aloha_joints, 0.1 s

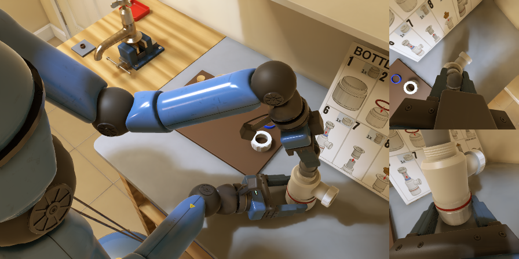R joints -21 -9 81 -87 -46 -79, 528 -212 31, 87 -43 -24, -44 -90 0, 67. L joints -43 35 79 0 -90 0, 542 -217 196, 30 -27 -92, -68 -73 0, 30. Torso joints 698. Camera 135 -481 884, 30 54 -79, 81 -58 -9
[-0.754, 0.610, 1.377, -0.004, -1.573, -0.001, 0.32, -0.375, -0.152, 1.412, -1.525, -0.803, -1.377, 0.71, 0.698]

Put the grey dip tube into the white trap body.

[-0.755, 0.592, 1.352, -0.005, -1.528, -0.001, 0.22, -0.376, -0.153, 1.413, -1.528, -0.804, -1.374, 0.62, 0.698]
